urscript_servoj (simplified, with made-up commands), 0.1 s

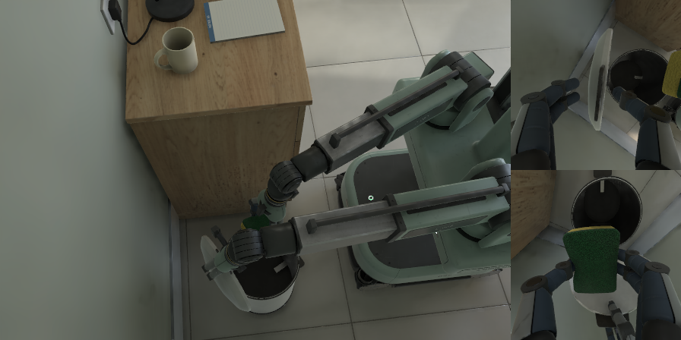R joints -26 95 145 0 -78 -94, 617 109 572, 25 12 -96, -50 87 -2, 46, tips 0 -33 146, 12 30 147, -12 30 147. L joints 6 97 198 9 -80 23, 733 211 601, 30 -11 -95, -84 -50 -20, 48, tips 0 34 146, 12 -32 147, -12 -32 147. Torso joints 252. Camera 656 497 1735, -3 -43 -90, -99 11 -2
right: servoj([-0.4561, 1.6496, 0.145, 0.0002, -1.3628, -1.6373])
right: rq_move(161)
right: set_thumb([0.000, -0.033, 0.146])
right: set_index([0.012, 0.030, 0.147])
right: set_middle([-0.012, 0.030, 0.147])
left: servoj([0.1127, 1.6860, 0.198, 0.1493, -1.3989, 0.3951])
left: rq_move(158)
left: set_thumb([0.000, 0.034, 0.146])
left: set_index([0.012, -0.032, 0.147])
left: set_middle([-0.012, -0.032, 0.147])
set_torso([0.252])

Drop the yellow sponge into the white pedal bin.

right: servoj([-0.4794, 1.5301, 0.156, 0.0012, -1.2625, -1.6141])
right: rq_move(190)
right: set_thumb([0.000, -0.030, 0.145])
right: set_index([0.012, 0.027, 0.147])
right: set_middle([-0.012, 0.027, 0.147])
left: rq_move(157)
